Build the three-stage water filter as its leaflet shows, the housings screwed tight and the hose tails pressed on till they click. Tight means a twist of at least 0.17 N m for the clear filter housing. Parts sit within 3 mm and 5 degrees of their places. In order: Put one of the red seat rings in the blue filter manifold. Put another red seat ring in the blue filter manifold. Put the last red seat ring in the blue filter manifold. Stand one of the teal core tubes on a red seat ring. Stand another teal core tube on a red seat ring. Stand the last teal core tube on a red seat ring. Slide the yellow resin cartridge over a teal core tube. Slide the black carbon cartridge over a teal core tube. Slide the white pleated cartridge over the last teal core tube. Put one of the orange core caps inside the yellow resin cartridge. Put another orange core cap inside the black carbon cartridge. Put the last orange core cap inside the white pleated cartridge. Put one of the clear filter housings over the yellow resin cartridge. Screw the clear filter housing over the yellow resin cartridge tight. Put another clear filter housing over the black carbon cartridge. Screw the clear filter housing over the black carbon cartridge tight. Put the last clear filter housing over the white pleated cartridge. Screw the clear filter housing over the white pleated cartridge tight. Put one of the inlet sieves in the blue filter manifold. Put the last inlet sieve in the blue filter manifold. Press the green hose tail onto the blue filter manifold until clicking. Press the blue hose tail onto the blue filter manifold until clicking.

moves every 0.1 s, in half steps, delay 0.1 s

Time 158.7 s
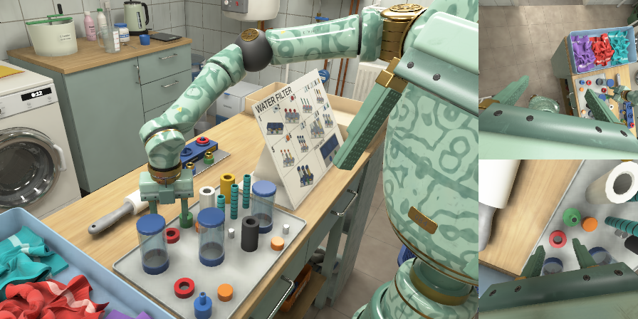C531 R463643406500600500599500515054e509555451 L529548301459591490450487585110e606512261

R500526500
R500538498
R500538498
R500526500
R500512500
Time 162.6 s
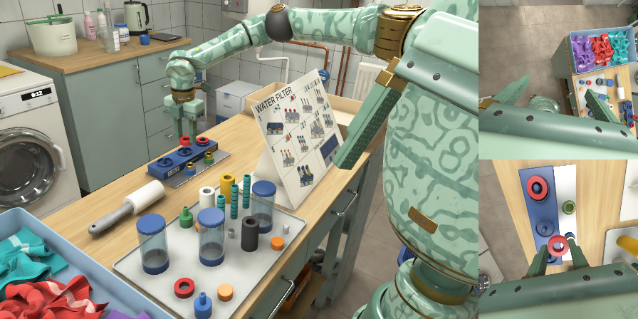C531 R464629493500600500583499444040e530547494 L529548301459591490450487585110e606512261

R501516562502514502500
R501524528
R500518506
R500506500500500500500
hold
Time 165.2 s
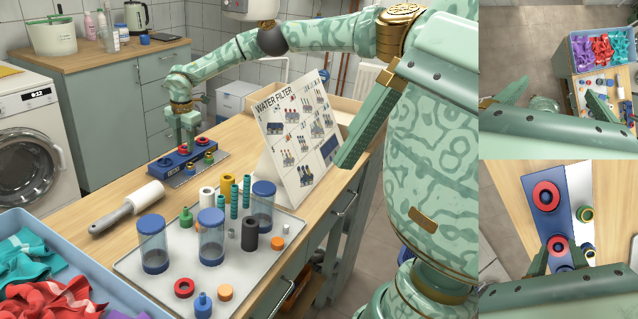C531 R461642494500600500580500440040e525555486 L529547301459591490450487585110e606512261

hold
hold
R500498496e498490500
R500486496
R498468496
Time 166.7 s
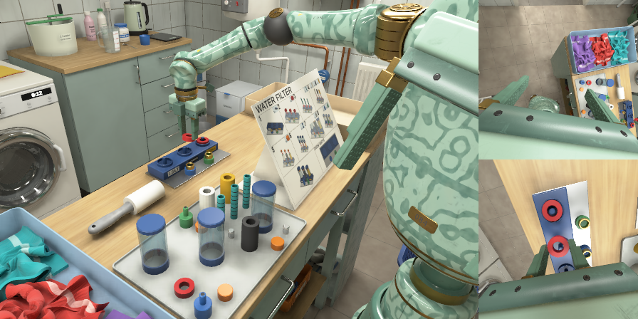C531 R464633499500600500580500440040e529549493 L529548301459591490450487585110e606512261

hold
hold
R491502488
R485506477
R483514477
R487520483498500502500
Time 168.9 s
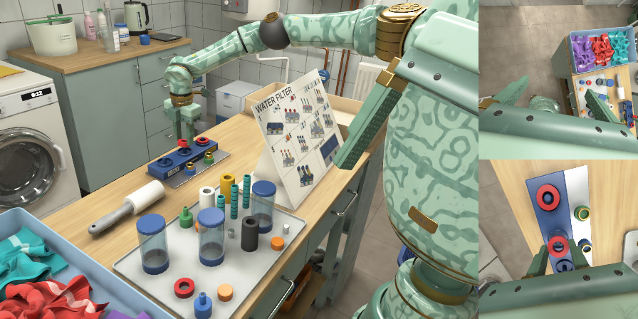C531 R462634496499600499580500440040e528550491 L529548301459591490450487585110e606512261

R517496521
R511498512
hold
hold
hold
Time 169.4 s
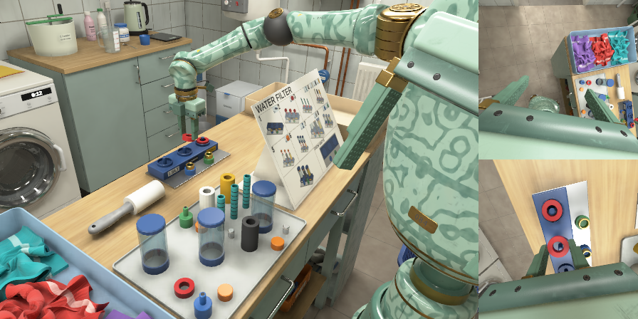C531 R464633499500600500580500440040e529549493 L529548301459591490450487585110e606512261

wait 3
R498500498504500498500
R496500494510500494500
R489498486517500487500
R485496481523502483500
R485496479525502483500
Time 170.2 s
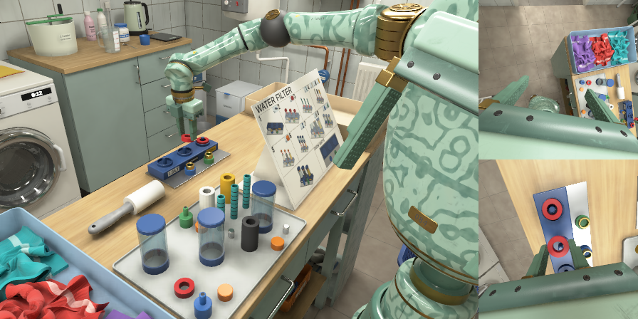C531 R462633496509599511580500440040e523550485 L529548301459591490450487585110e606512261

R487502485521500487500
R494512492
R500524498504500498500
R500526500
R500524498
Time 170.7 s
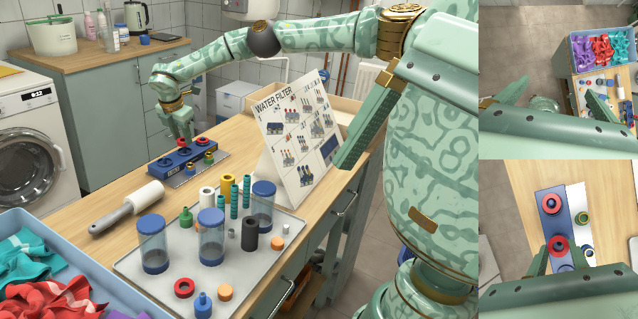C531 R460637494515597520579500439040e518555475 L529548301459591490450487585110e606512261

R500514498500498500500
hold
hold
hold
hold
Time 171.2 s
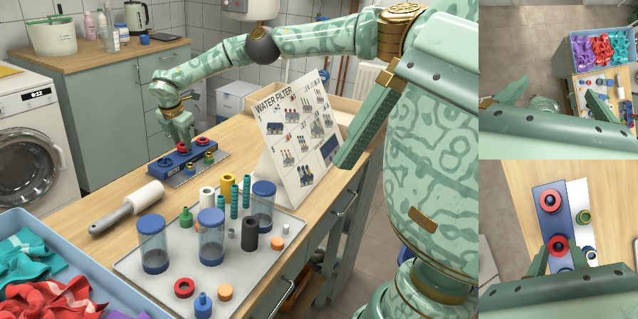C531 R460640494515597520580500440040e517557474 L529548301459591490450487585110e606512261

R504500502
R506502502
R504504502
R504506502
R502508502498500500500
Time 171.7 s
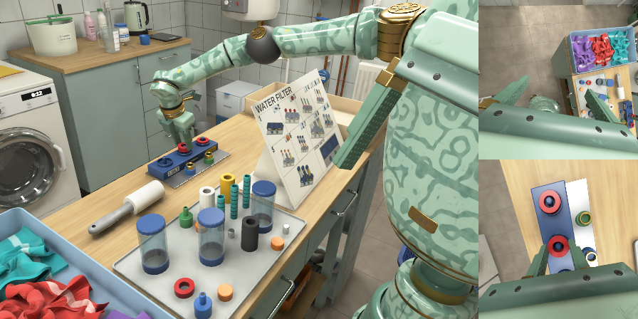C531 R461641494515597520580500440040e518557475 L529548301459591490450487585110e606512261

R502510500
R500510500
R500510500500500502500
hold
hold
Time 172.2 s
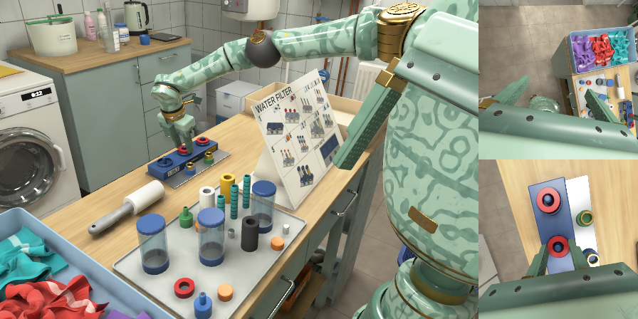C531 R461643494514597519580500440040e518559474 L529548301459591490450487585110e606512261

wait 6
R502500500500500500510
hold
hold
hold
R500492500
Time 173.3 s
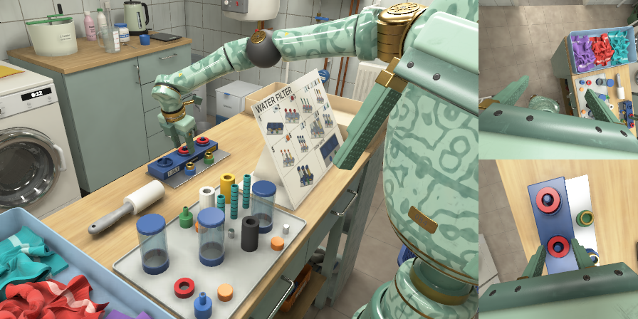C531 R461643494514597519580500440050e518559474 L529548301459591490450487585110e606512261

R500476500
R503464484498502500504
R508458450496502502500
R510462415494504504500
R514470395494504504500
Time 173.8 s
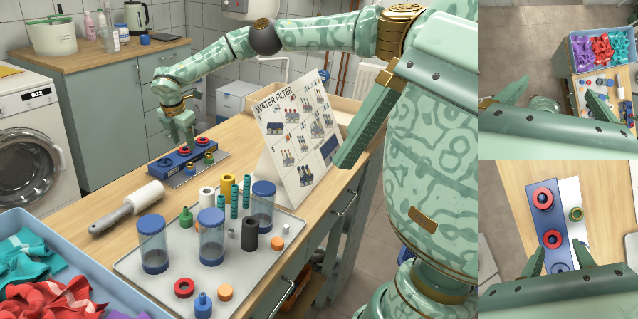C531 R462634482512598516579500438054e520550481 L529548301459591490450487585110e606512261

R513478389492504504500
R513482387492504506500
R513482387492506506500e494478490
R515482385492506504500
R513480387492504504500
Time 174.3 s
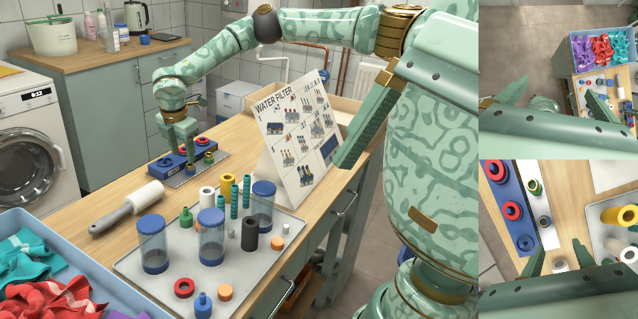C531 R465629455508599511576501435054e519544480 L529548301459591490450487585110e606512261

R513482387492504504500
R513482389492504506500
R513482389492504506500
R513478385492504506500
R513480387492506506500
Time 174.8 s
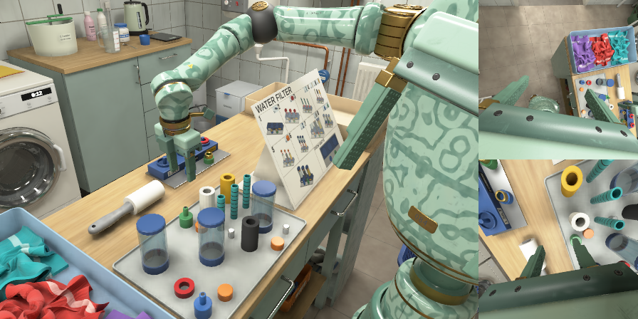C531 R469624426503600505574501432054e514543471 L529548301459591490450487585110e606512261

R513480387492506506500
R513480389492504506500
R513480389492504506500
R513480387492504506500
R513486389492504506500
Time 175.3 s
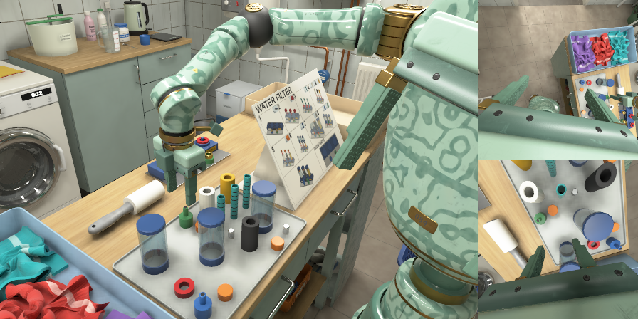C531 R472619397498600498570500429054e509543456 L529548301459591490450487585110e606512261

R513496389492504506500
R511516393494504506500
R510544405494504506500
R509570428
R506590454496500504500
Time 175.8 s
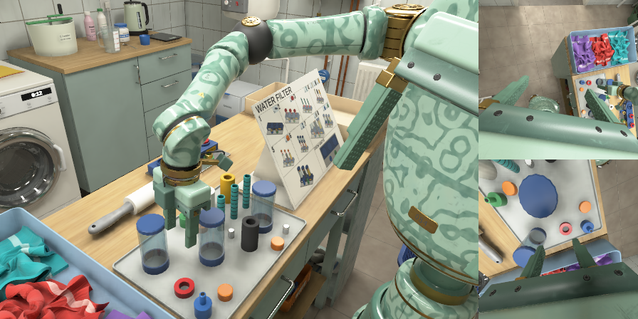C531 R475627371494600494568500427054e508550436 L529548301459591490450487585110e606512261

R505588476
R502566494
R500540502
R500518504
R500504502
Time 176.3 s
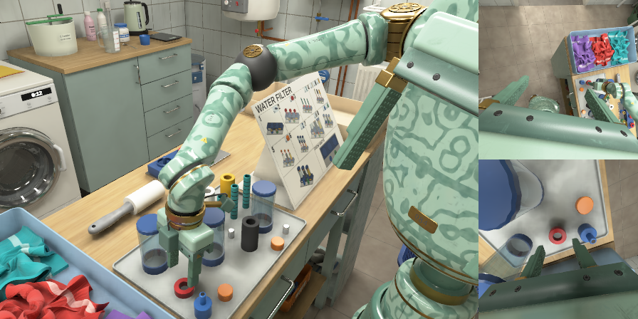C531 R475642368493599493568500427054e510559431 L529548301459591490450487585110e606512261

hold
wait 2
R502510502
R502520502
R502534502
R502538502
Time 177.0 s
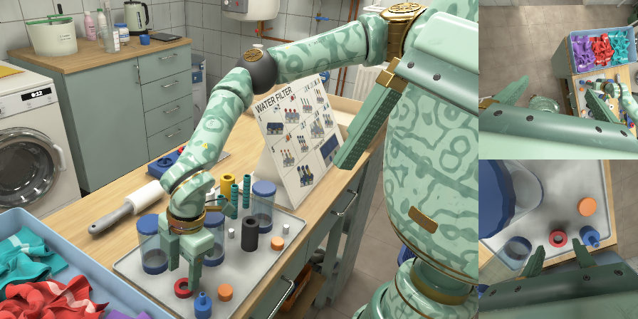C531 R476647368493599493568500427054e511562430 L529548301459591490450487585110e606512261

R502532502
R500518500
R502508500
hold
hold
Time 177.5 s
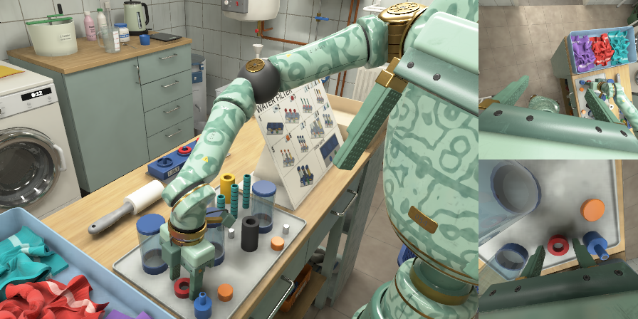C531 R476651368492599493568500427054e512565429 L529548301459591490450487585110e606512261

hold
R500500500500500500480
hold
hold
hold
hold
R500498500500500500493
R500498500500500500504
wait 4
R502484502
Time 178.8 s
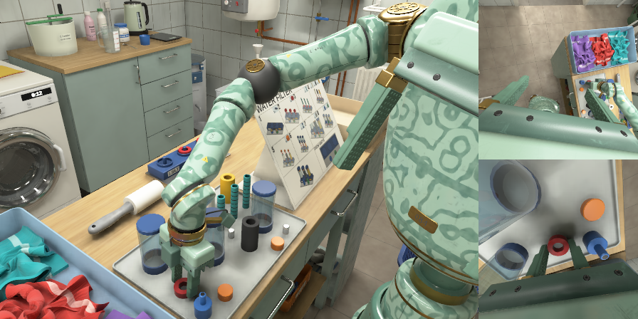C531 R476651368493599493568500427040e512565428 L529548301459591490450487585110e606512261

R502464502
R500434504
R498412510
R499396520
R499398532500502498500
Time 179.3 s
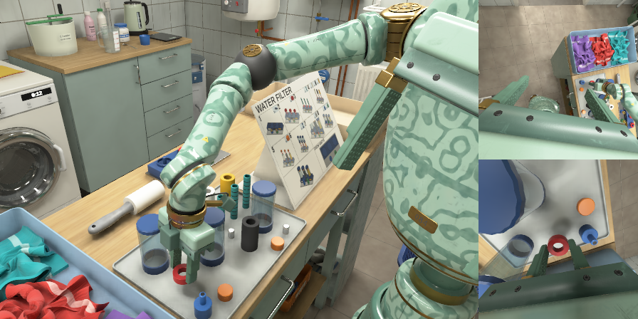C531 R475633370492599493568500427040e508554436 L529548301459591490450487585110e606512261

R498408552
R495424574
R496454594
R495480606e514474589
R493500612
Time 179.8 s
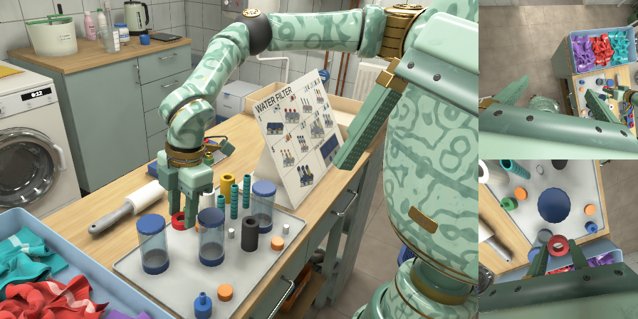C531 R475617387492599493568500426040e509542456 L529548301459591490450486585110e606512261

R489510611
R487514611
R483516611
R481514607
R477514607
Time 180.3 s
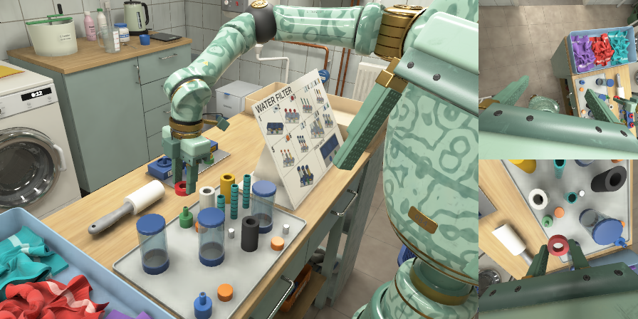C531 R470621418492599493568500426040e517543476 L529548301459591490450487585110e606512261

R475514607
R475514605
R473514607
R469514607
R469512605502498500500
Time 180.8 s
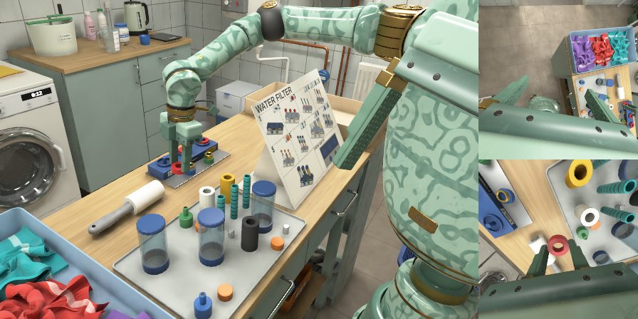C531 R464624443492599492568500426040e524545487 L529548301459591490450487585110e606512261

R469512605
R469512605
R468514603
R468516601
R472522589
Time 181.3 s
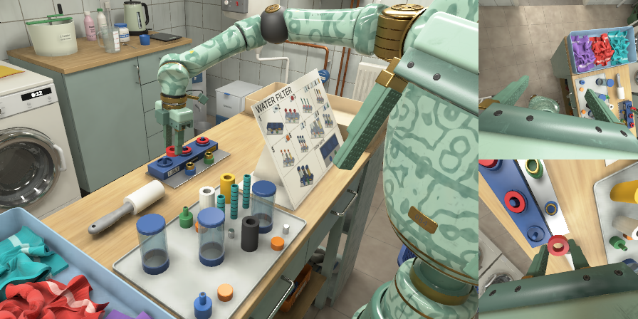C531 R454629473492599493568500427040e525548488 L529548301459591490450487585110e606512261

R483528559
R493530526
R498520506
hold
hold
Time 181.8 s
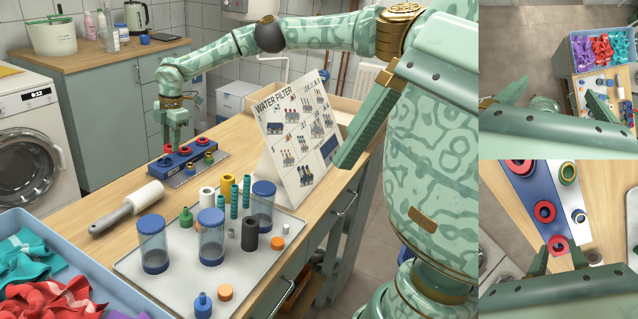C531 R452634481492599493568500427040e523552484 L529548301459591490450487585110e606512261

hold
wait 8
R489500488
R481504479
R479512477
R485518485500500502500
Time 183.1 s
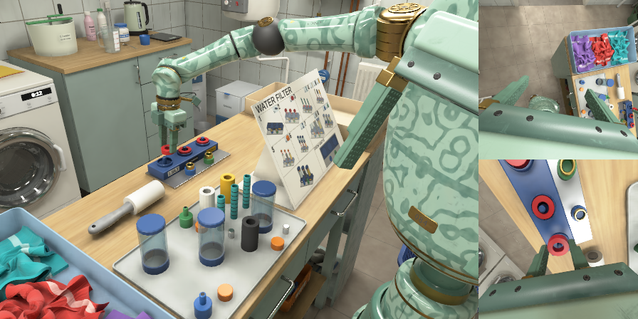C531 R449635478492599493568500427040e520554480 L529548301459591490450487585110e606512261

R492524492
R498524498
R502516500
hold
hold
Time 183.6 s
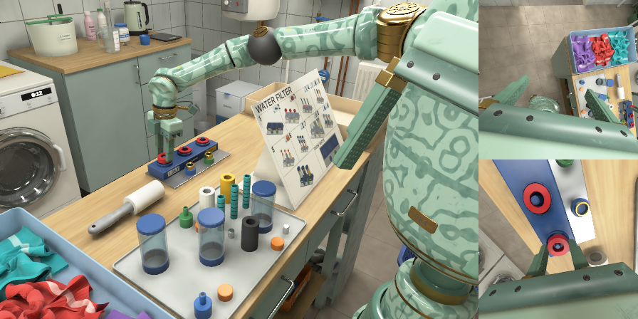C531 R448640477491599493568500427040e519558476 L529548301459591490450487585110e606512261

hold
hold
R500502502
R500504502500500498500
R500506500
R500508498
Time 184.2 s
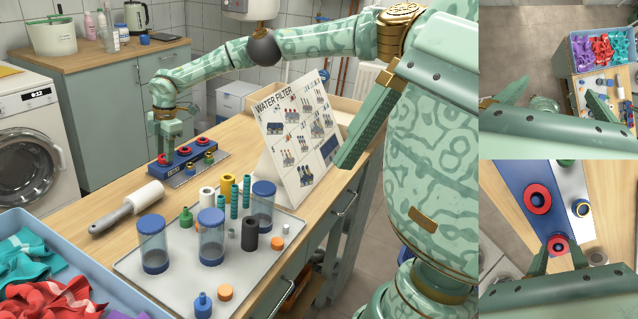C531 R448641477492599493568500427040e518559475 L529548301459591490450487585110e606512261

R500508500
R500508502
hold
hold
hold
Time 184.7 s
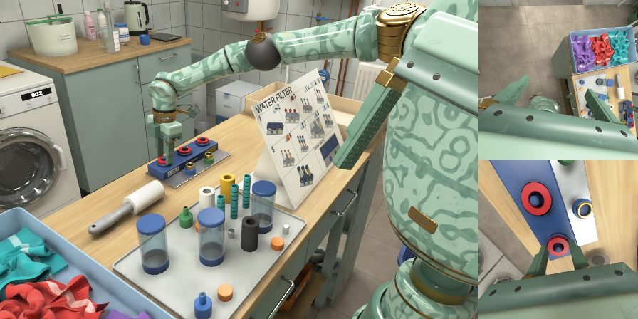C531 R447643477492599493568500427040e518560473 L529548301459591490450487585110e606512261

R502500500500500502510
hold
hold
R500498500
R500496500
R500484500
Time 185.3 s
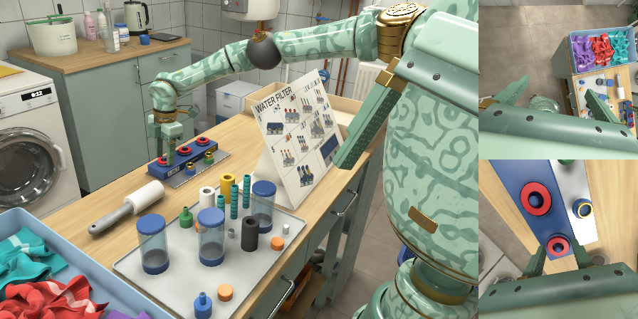C531 R447643477492599493568500427050e518560474 L529548301459591490450487585110e606512261

R504470496
R521460475500500498500
R540456448502500498482e522444555
R553464428502500496500e524450547
R560472415502500496500e522462535
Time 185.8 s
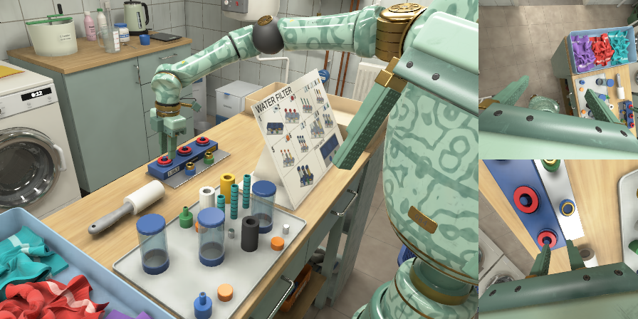C531 R454634468493600494568501427032e523549485 L529548301459591490450487585110e606512261

R564478413502500496500e517474525
R564480413502500496500
R564480413502500496500
R562480413502498496500
R562478413502498496500
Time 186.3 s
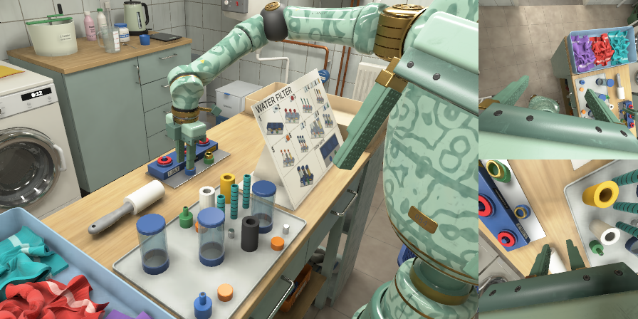C531 R470628446495600496569501427032e525544488 L529548301459591490450487585110e606512261

R562478413502500494500
R562478413502500496500
R564478413502500496500
R560480417502500496500e474490463
R557480419502500496500e472484459
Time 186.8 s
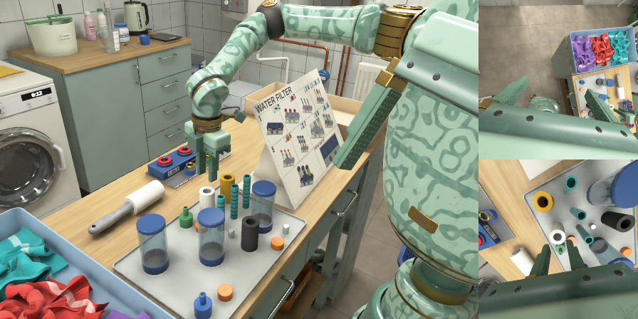C531 R487623423498600499569500427032e521542483 L529548301459591490450487585110e606512261

R543486440e478494465
R528490463502500498500
R513494483
R504498496
hold
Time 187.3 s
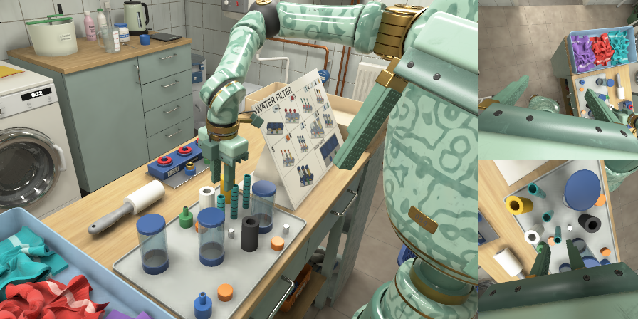C531 R493620414500600500569500427032e517541477 L529548301459591490450487585110e606512261

hold
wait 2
R500516500
R498534500
R498552502500498500500
R498560502
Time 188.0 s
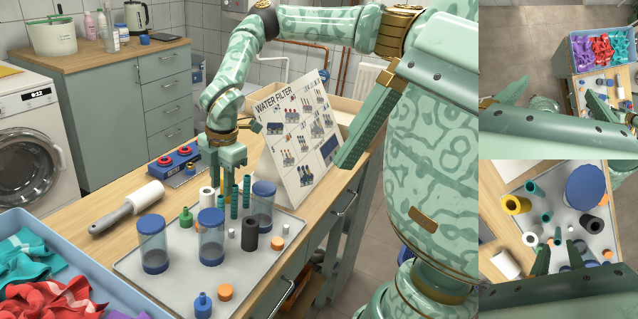C531 R493627414500600500569500428032e517544476 L529548301459591490450487585110e606512261

R500552502
R500532500
R502514500
hold
hold
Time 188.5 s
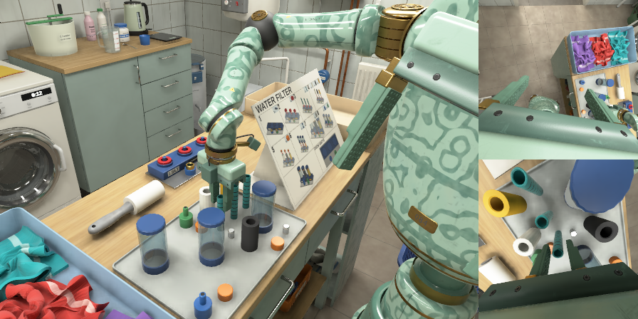C531 R492635414500600500569500428032e516548474 L529548301459591490450487585110e606512261

hold
R500500500500500500482
hold
hold
hold
R500498500500500500495
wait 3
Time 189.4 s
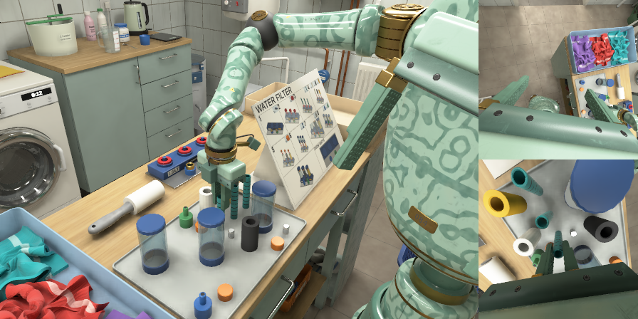C531 R492635414500600500569500428018e516548474 L529548301459591490450487585110e606512261

R502484500
R500464502
R498434504
R499412512
R495404532
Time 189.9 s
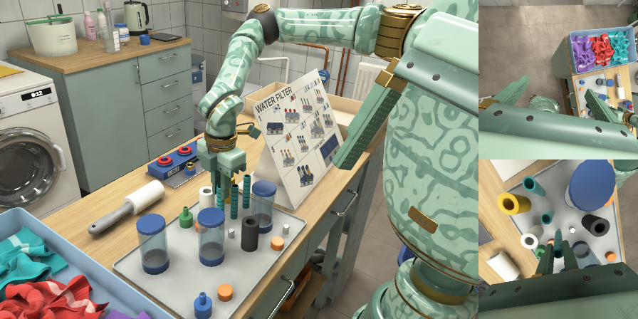C531 R492622415499600500569500428018e518542478 L529548301459591490450487585110e606512261

R492414554500500498500
R487438581
R484464599500498498500
R483488609
R483500611
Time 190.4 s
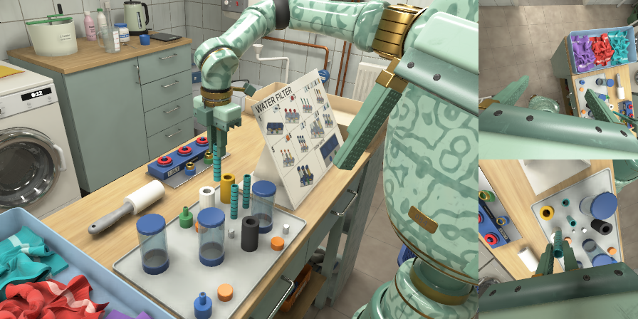C531 R489609436500600499570499429018e530538494 L529548301459591490450487585110e606512261

R485504611502498500500
R485506611
R483506611
R483506611500498500500
R483504611
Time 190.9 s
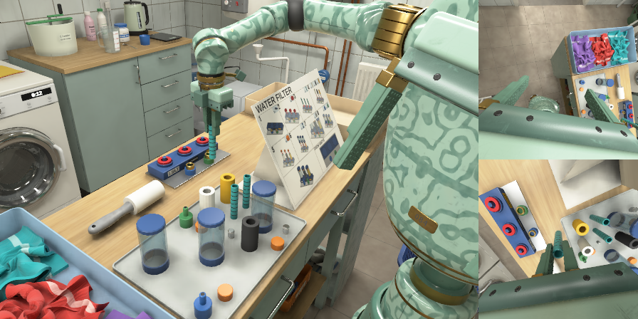C531 R484610465500600499571499430018e543541504 L529548301459591490450487585110e606512261

R483504611502498500500
R483504609502498500500
R483506607
R483506609502498502500
R483506609
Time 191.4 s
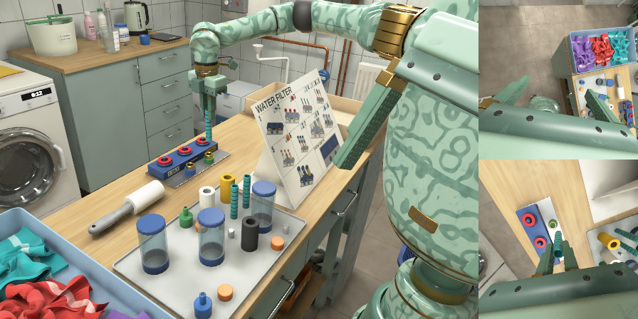C531 R480612494500600499572499431018e549542508 L529548301459591490450487585110e606512261

R484508605502498500500
R486514595
R489522563
R493528530
R496520506
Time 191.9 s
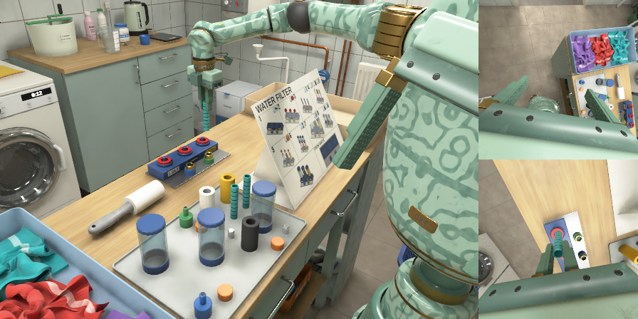C531 R476617513501600500573499432018e545543506 L529548301459591490450487585110e606512261

R500506500
hold
hold
hold
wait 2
R492502492
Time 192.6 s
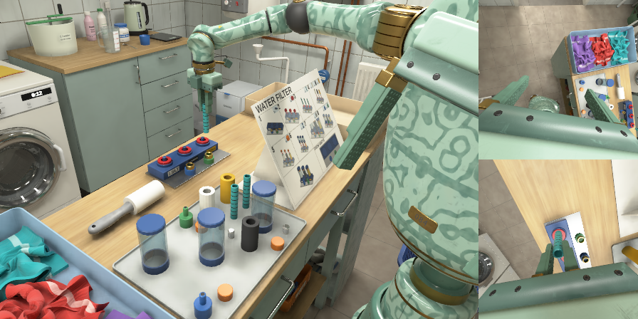C531 R476618513500600500573500432018e545543506 L529548301459591490450487585110e606512261

R485508487498498502500
R485514487
R492516490
R496514496
R500514500
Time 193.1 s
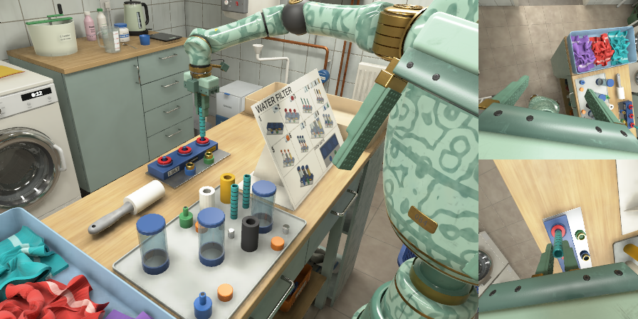C531 R473621511500600499573500432018e542544504 L529548301459591490450487585110e606512261

R500520500
R500526498
R500526500
R500518500
R502508500
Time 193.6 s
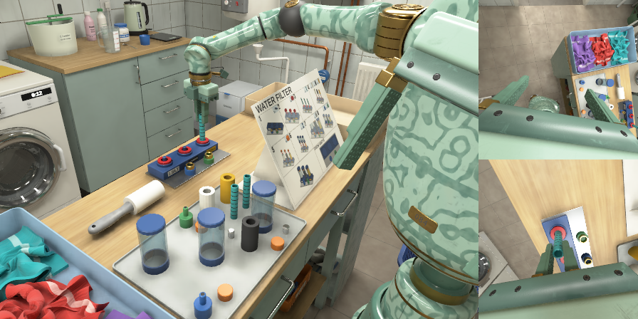C531 R473627511500600499573500432018e540545502 L529548301459591490450487585110e606512261

R502502500
hold
hold
R500502500500500500510
hold
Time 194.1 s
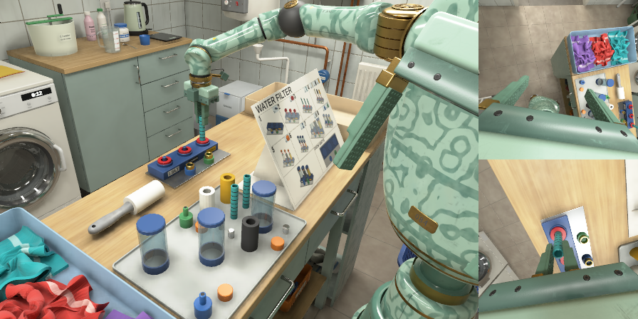C531 R473627511499600499573500432023e540545502 L529548301459591490450487585110e606512261

hold
hold
R502496500
R502482500
R502466498
R505446482502500498500
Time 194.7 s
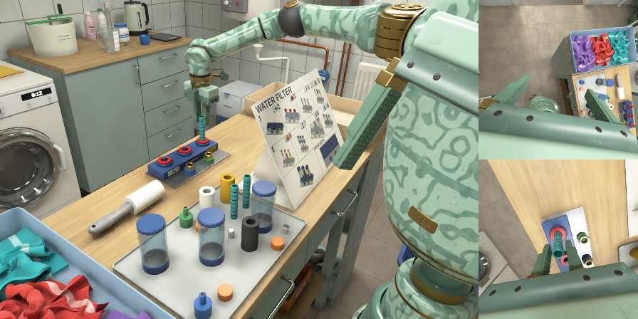C531 R473625511499600499574500432028e541544503 L529548301459591490450487585110e606512261

R512438461502500498504
R521458431504500496500
R530488407504498496500
R533506392506498494500
R535508390506498494500
